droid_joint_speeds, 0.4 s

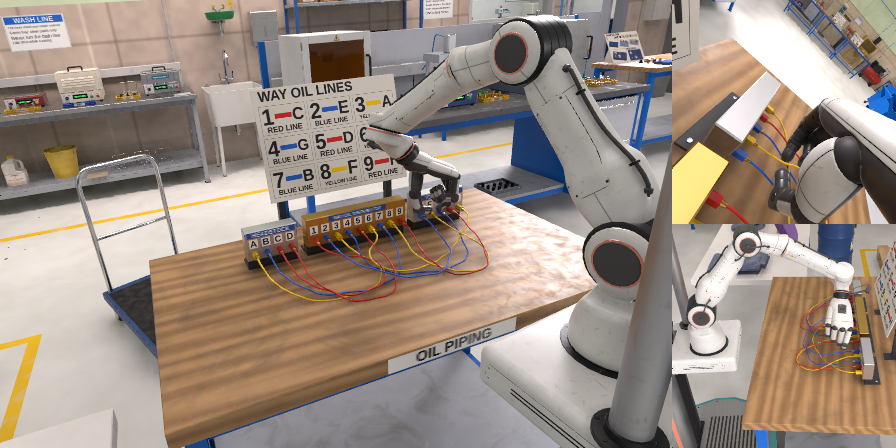R joints -6 31 90 -66 90 90, 634 -80 84, -8 -5 -100, -9 -99 5, 3, tips 24 50 155, 25 85 157, 9 62 101, -14 57 90, -30 56 81. Torso joints 530. Base. Camera -292 678 590, 82 -41 -41, -47 -88 -6

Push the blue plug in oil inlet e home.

[-0.01, -0.08, 0.06, -0.01, 0.03, -0.03, 0.98, 0.000, 0.000, 0.000, 0.000, 0.000, 0.000, 0.001, -0.001, 0.003, 0.000, 0.000, 0.004, -0.001, 0.000, 0.007, 0.000, -0.001, 0.000, 0.000]
